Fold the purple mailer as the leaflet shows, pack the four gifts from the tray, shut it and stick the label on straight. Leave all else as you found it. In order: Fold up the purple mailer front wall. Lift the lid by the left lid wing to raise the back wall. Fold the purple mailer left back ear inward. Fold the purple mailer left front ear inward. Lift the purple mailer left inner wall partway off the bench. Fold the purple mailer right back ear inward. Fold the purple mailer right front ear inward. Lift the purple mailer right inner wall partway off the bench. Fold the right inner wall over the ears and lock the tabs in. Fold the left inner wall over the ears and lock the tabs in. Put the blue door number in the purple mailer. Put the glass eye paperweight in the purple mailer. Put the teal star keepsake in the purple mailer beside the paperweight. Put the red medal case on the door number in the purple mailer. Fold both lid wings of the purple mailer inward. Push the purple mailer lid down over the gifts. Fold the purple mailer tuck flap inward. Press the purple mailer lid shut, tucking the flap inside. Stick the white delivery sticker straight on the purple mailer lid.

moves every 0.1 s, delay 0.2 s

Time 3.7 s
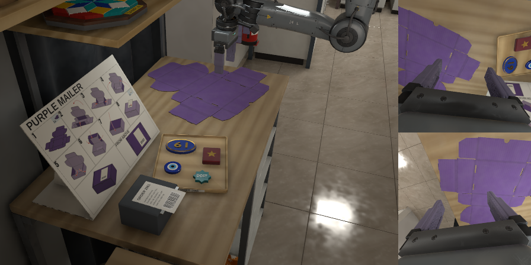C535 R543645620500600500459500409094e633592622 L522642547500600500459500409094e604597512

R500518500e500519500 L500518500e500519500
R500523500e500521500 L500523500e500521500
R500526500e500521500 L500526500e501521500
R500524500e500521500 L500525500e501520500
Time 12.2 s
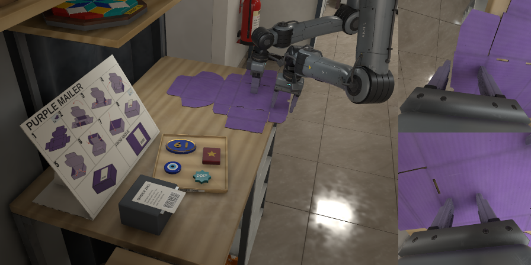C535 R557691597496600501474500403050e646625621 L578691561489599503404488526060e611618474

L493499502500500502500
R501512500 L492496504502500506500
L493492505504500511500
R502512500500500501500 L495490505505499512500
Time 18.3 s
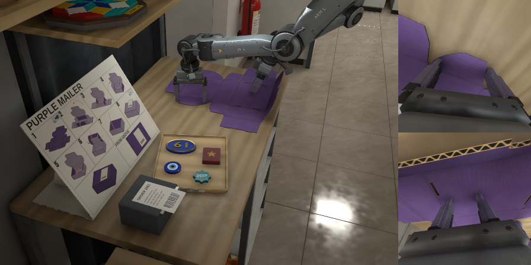C535 R556690597469595509471500404050e650624638 L493689572502600499400502509094e570614531

L512488498500502498500
L514483497
L517479495500503498500
L521474491501505498500
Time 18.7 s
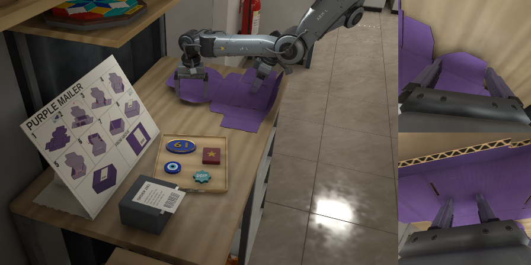C535 R556690596469595509471500404050e650624638 L493684572501600500400501509094e572615530

L527470487503507497500
L533472484505508496500
L537476481506508497500
L540482479505508497500e541511499
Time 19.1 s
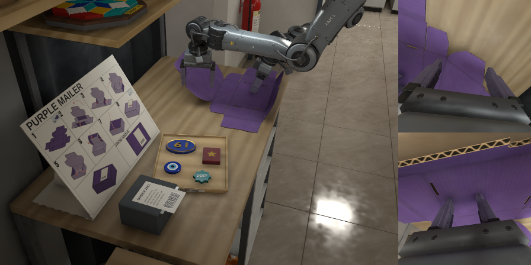C535 R556690596469595509471500404050e650624638 L502668568500600506401499517094e585621528

L536489479503507497462
L506500493499502497500
L472508509496496498500
L453509517495493499500
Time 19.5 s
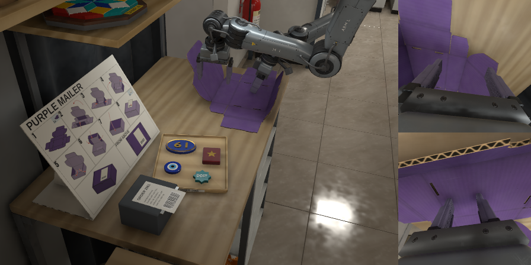C535 R556690596468594509471500404050e650625638 L515663561502599512403499526094e598624527

R499511501500501501500 L454514516495493500500
L455518515494494501460
L458518513494495501471
L474510507496497501500
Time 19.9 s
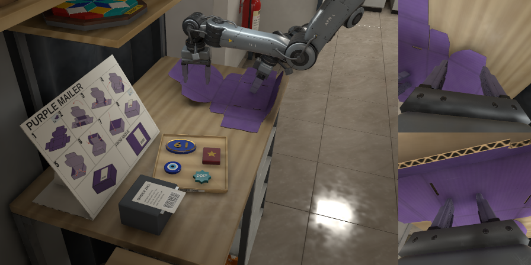C535 R556690596468594510471500404050e650625638 L496668569503600504401502517064e579619529

L492503502
hold
hold
L499509499
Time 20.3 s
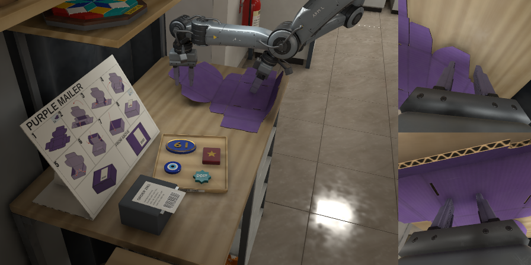C535 R556690596468594510471500404050e650625638 L487672571503600499401503513042e566612532

L498518499500499500500
L498521499500498500500
L500517499
L512500495501501500500
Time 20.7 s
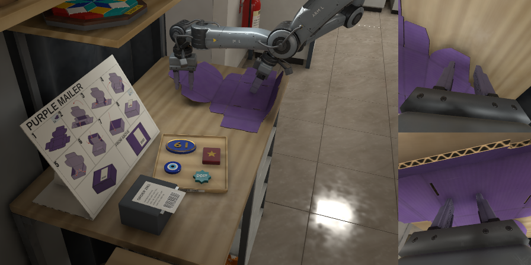C535 R556690596468594510471500404050e649625638 L486677571503600499401503512042e566611532

L525482491502503501500
L530475488503505501500
L536477484502506499500
L540483482500507498500
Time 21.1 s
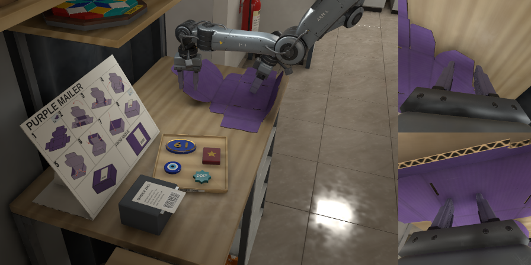C535 R556690596468594510471500404050e650625638 L493672569500600503401499515044e576617529

L540487481500508498500
L539492481500507499500
L538499482499506499483
L526511488499504499500
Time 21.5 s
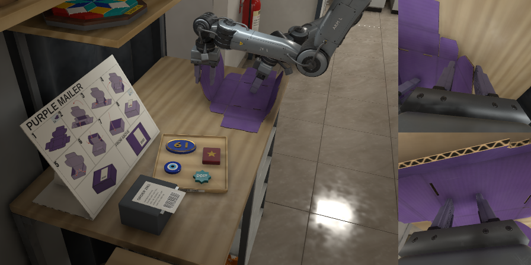C535 R556690596468594510471500404050e649625638 L510665562500600504403499525043e592624524

L509520496500502499472
L495522501
L488520504499501499500
L484513505
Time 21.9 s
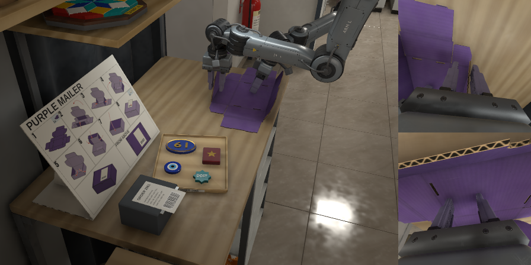C535 R556690596468594510471500404050e649625638 L516671559501600504404499529022e598625522

L485505504
L490501501
hold
hold
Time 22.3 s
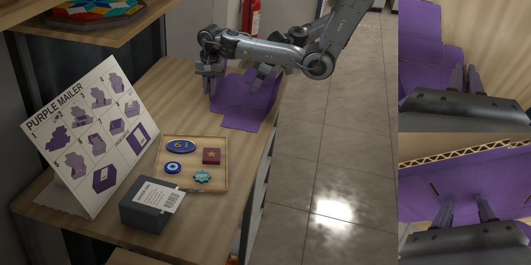C535 R556690596468594510471500404050e649625638 L509675561501600503404500529015e592624523

L500500499500500501485
hold
L500500499500500500500
hold
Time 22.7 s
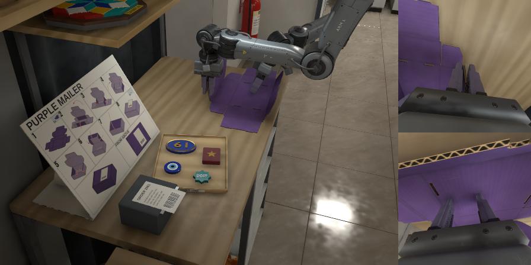C535 R556690596468594510471500404050e649625638 L509675561501600503404500529015e591624523

L500500500
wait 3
R500512501
Re498496501 L500501500e501497499
Re498493500 Le501494498
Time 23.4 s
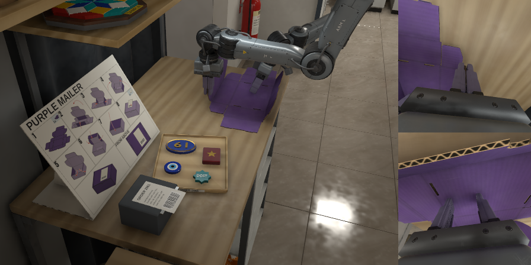C535 R556690596468594510471500404050e649625638 L509675561501600503404500529006e591624523

Re499491497 Le501491498
Re499489496 Le501489499
Re498486495 Le500486499
Re497484494 Le500483499
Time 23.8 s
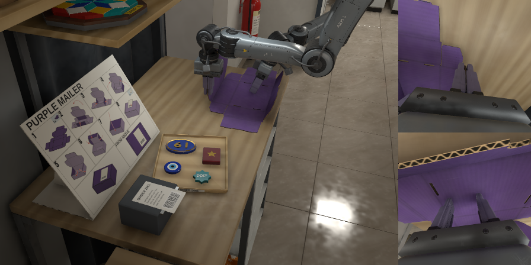C535 R556690596468594510471500404050e649622638 L509675561501600503404500529006e591621522

Re497482493 Le499481499
Re496481493 Le498480499
Re495481492 Le497480499
Re494481491 Le497480499
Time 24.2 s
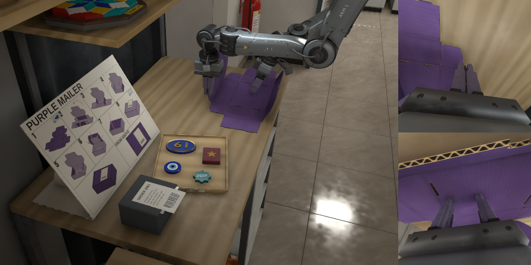C535 R556690596468594510471500404050e648615636 L509675561501600503404500529006e591614522

Re494481491 Le497480500
Re493480491 Le496480500
Re492480490 Le495479500
Re492481490 Le495480501
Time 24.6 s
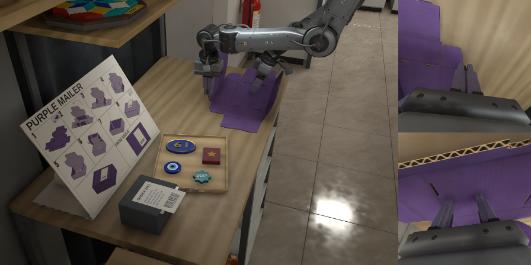C535 R556690596468594510471500404050e646606634 L509675561501600503404500529006e589605522

Re492483490 Le496483501
Re492486491 Le497486501
Re493489492 L500499499e497489500
R500511501 Le498492500
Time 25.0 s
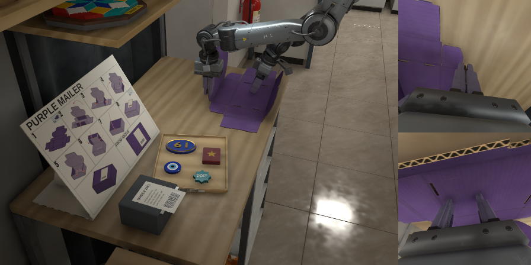C535 R556690596468594510471500404050e644598631 L509675561501600503404500529006e587596522

hold
hold
hold
hold
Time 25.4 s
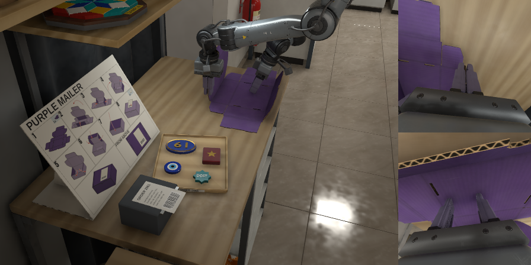C535 R556690596468594510471500404050e643594629 L509675561501600503404500529006e586592522

L506482497
L513466494
L523466490
L530472488
L537483486500500499500
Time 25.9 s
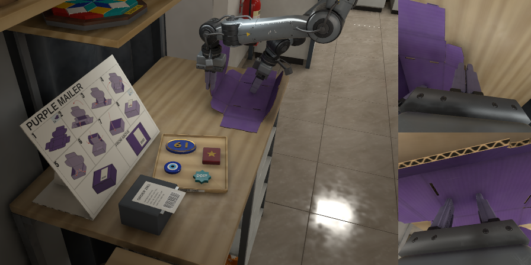C535 R556690596468594510471500404050e643594629 L512668560500600503404499529006e592594520

L540493485500500499500
L539505486500501499500
L535514487
L529520489
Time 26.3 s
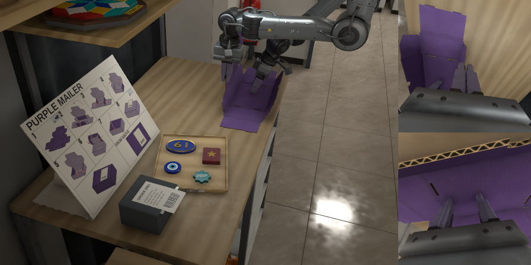C535 R556690596468594510471500404050e643594629 L526659556497600504404496528006e609596513

L521521491500500499500
L511514495
L502506497
L488496502499500497500
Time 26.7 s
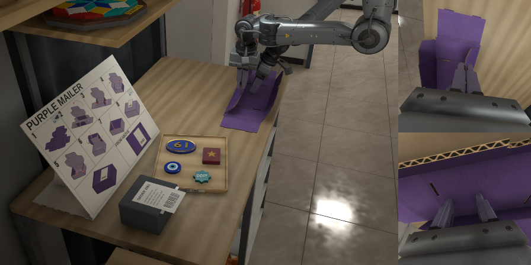C535 R556690596468594510471500404050e643594629 L538664552497600505404496529006e619596507

L475488506499500496500
L466487509498500493500
L465493509497500490500
L467499508496500488500
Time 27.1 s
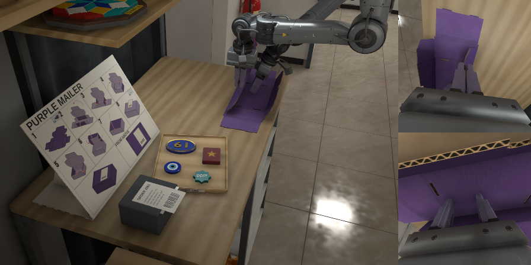C535 R556690596468594510471500404050e643594629 L532660554501600503404500529006e610596514

L473503507496500487520
L484503503497499492500
hold
L500501498500500500500
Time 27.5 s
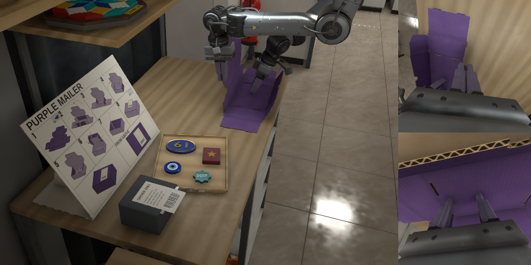C535 R556690596468594510471500404050e643594629 L520659557517599498406517529006e593594523

hold
hold
hold
hold
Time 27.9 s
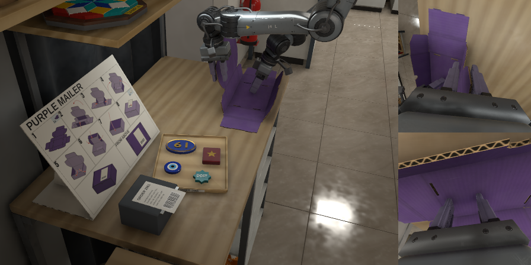C535 R556690596468594510471500404050e643594629 L519659557519598498406519528026e591593524

L490502480500500498500
L482504463499498497534
L483506468499488498500
L490509484499477499500
L493511493499472499500
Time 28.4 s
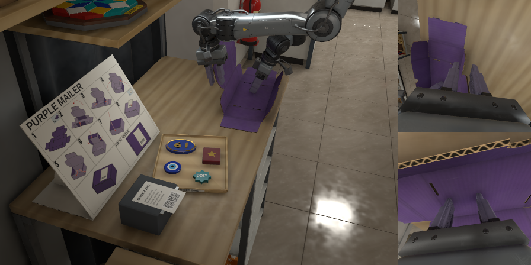C535 R556690596468594510471500404050e643594629 L515660549522598497406521527026e588593522

L493513494499471500500
L494514494499470500500
L494513494499470500500
L493513495499470500500
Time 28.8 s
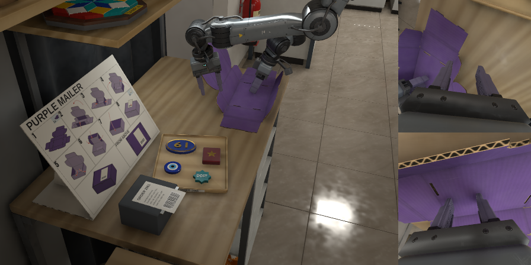C535 R556690596468594510471500404050e643594629 L511665545523597505403523489059e586592523

L493513495499470500500
L493513494499471500500
L493513494499471500500
L492513494499471500500e495495511
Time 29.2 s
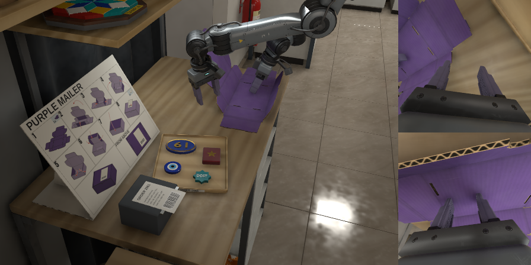C535 R556690596468594510471500404050e643594629 L509671542519597514419523446060e585591526

L492514495499471500500
L494516496499473500500
L497518499499477500500
L506519514500487500500
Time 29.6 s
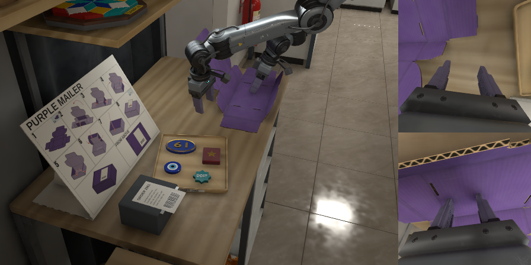C535 R556690596468594510471500404050e643594629 L505677540511597520451523416060e582589530

L512518526500496500500
L510512520
L502503506
hold
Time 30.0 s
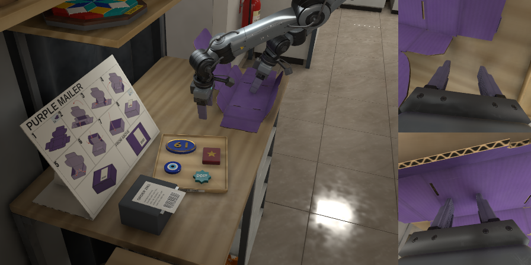C535 R556690596468594510471500404050e643594629 L508686548507597522471523407060e581588535

L500500499
hold
L500500499
hold
Le505505491
Le508507484
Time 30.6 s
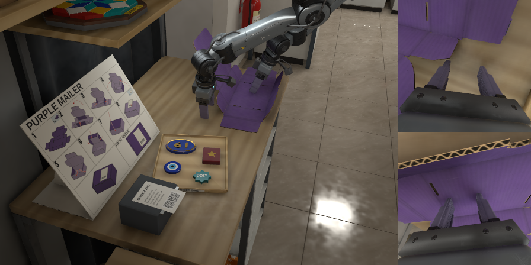C535 R556690596468594510471500404050e643594629 L508687548507597522471523407060e582588535

Le506506483
Le503505484
Le501504483
Le499503483
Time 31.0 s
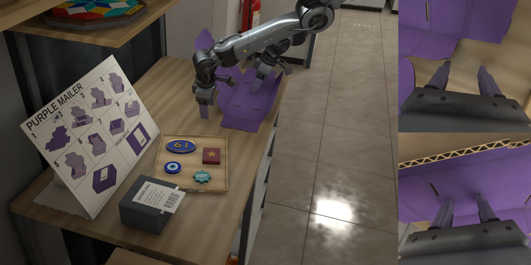C535 R556690596468594510471500404050e643594629 L508687548507597521471523407060e584590530

Le496501483
Le494500482
Le492499482
L503500497500499501500e496500483
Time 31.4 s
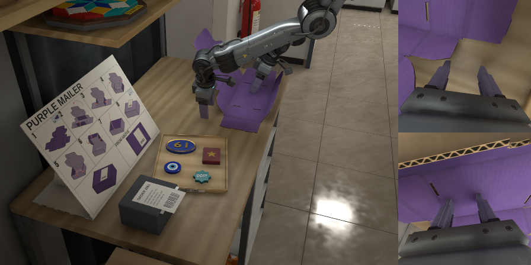C535 R556690596468594510471500404050e643594629 L508686548507597521471522407060e583591523

L514500493501499503500e518507485
L526501489502499505500e539512486
L531501488503499507500e547512484
L531501491504499509500
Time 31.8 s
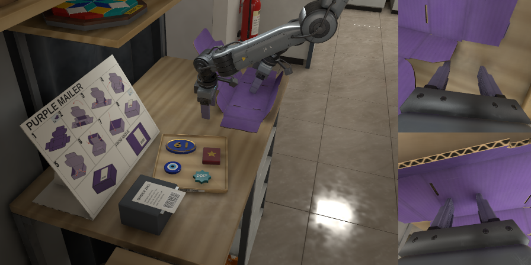C535 R556690596468594510471500404050e643594629 L511686547504598522471522407060e585592515

L529503496504499512500
L526502503504499515500
L524501512502499513500
L524501519499498510500
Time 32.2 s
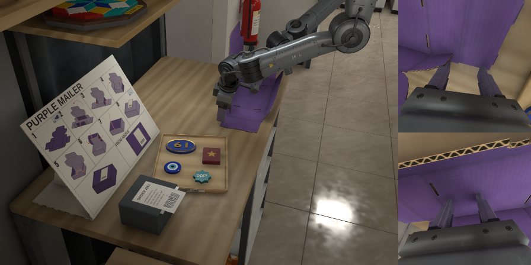C535 R556690596468594510471500404050e643594629 L524686543491596527470523407060e606596508

L526504523495498508500
L525507525492499506500
R501511501 L518510528490499504500
L509512530490498504500
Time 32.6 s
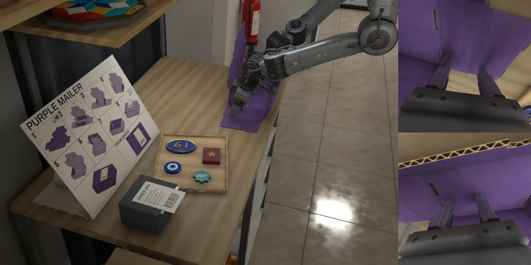C535 R556690596468594510471500404050e643594629 L533686550474593526469517407059e622595504

L491503528492498505500
L487501525495499503500
L491500516
L499496503
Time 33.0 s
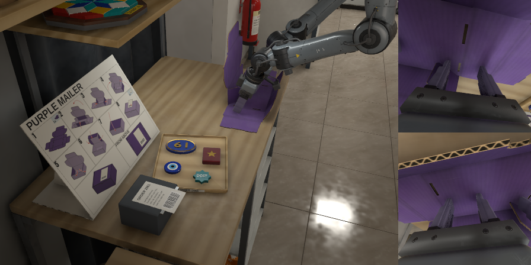C535 R556690596468594510471500404050e643594629 L536689564468594513470503405060e617596510

L508478491
L515461483
L521459478499500499500
L525465473499501497500
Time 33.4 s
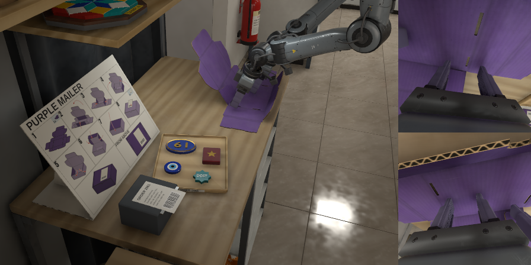C535 R556690596468594510471500404050e643594629 L536685565468594512471502404060e619596508

L530480466500501495500
L535493459500500493500
L537499458500500492500
L536501459500500493500
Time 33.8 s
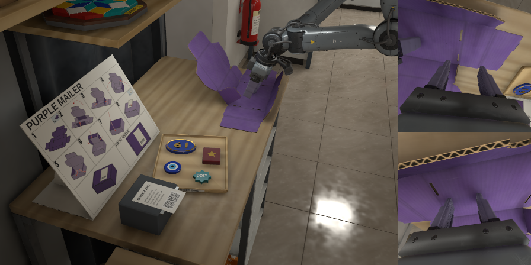C535 R556690596468594510471500404050e643594629 L547670554472595512470503405060e633592496

L533510462499500493500
L527521468499501494500
L512534482
L496540495500500499500
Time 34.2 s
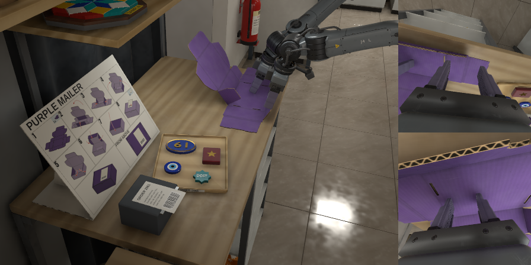C535 R556690596468594510471500404050e643594629 L563671536483598512470506405060e649585495

L478528504
L470514509
L470509516499499498500
L477511524496499495500
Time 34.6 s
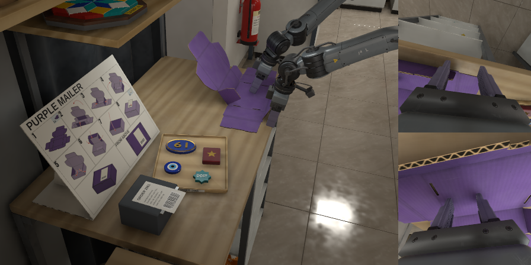C535 R556690596468594510471500404050e643594629 L561685534485598513469508405061e642589499

L479501532496500494500
L487500532496500493500
L496502532494500492500
L508503529493500493500
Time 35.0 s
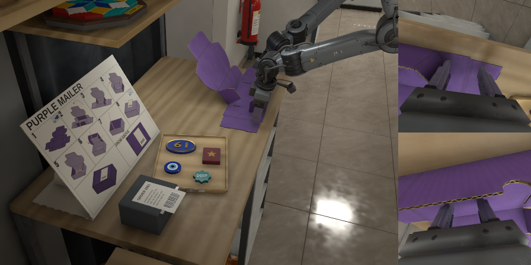C535 R556690596468594510471500404050e643594629 L552688543491599511470508405060e631593504

L521503524495500496500
L528503516497500499500
L518502508
L505495501
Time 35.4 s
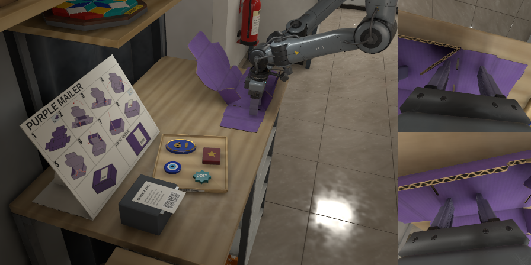C535 R556690596468594510471500404050e643594629 L556689557501600502470502405060e622595507

L496475497
L492458493500501500460
L489456490500504501460
L488464487500510501460
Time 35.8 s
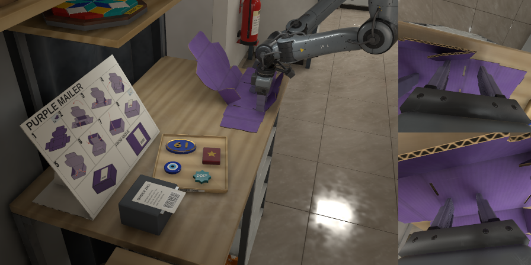C535 R556690596468594510471500404050e643594629 L558684558500600501471501404060e624595505

L486479485499519503500
L486493482498527504460
L485498481499531505460
L484499481499531505471
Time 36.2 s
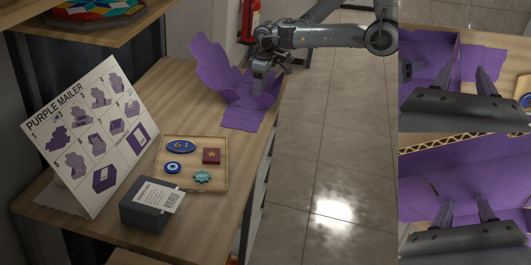C535 R556690596468594510471500404050e643594629 L553669553498600501455500411044e625594499

L485501481499530505500
L486502480499530505500
L486504479498530503500
L486507477498530501500
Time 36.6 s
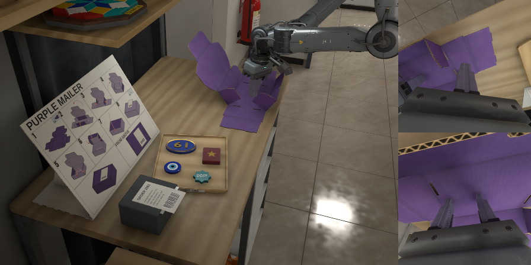C535 R556690596468594510471500404050e643594629 L546669544490599502416493446000e623593492

L484511473497530499500
L484515468496530496500
L484518466495530494500
L487522469495528494500
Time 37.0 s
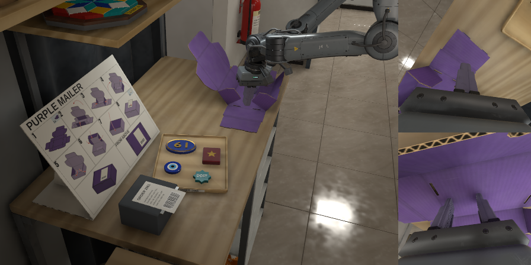C535 R556690596468594510471500404050e643594629 L539673533491600503401491490000e616593490

L490530477497520496500
L494534486498512498500
L497521493499506499500
L499506497
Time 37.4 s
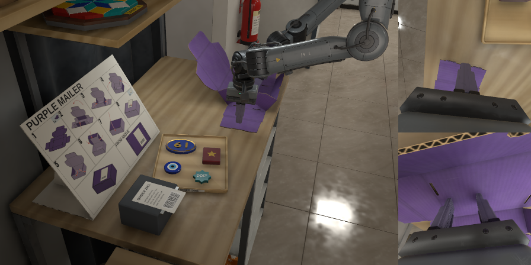C535 R556690596468594510471500404050e643594629 L534682522499600500403499525000e605592486

hold
hold
hold
hold
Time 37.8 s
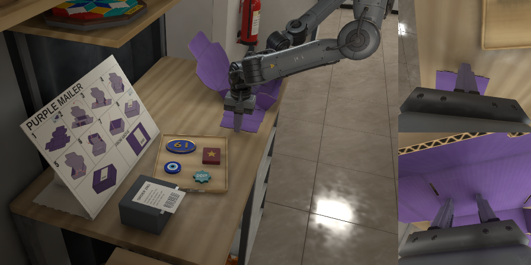C535 R556690596468594510471500404050e643594629 L534688520500600499405500530000e601592485

L500499499
hold
hold
L501501500
L500506501
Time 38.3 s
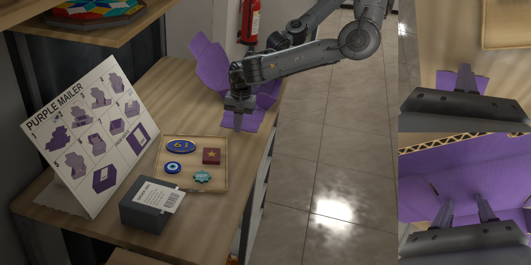C535 R556690596468594510471500404050e643594629 L533688520499600499405500530000e602592485

L499511503
L499511503
L501509502
L502506504
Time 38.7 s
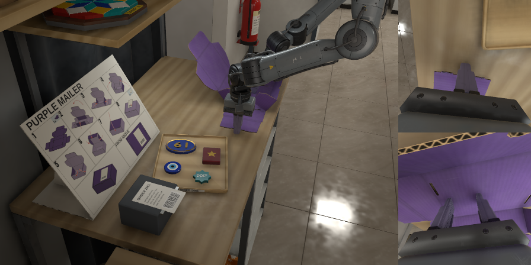C535 R556690596468594510471500404050e643594629 L533691521500600499404500530000e600592485

L504506508
L505506511
L506505514
L506500514505500499500
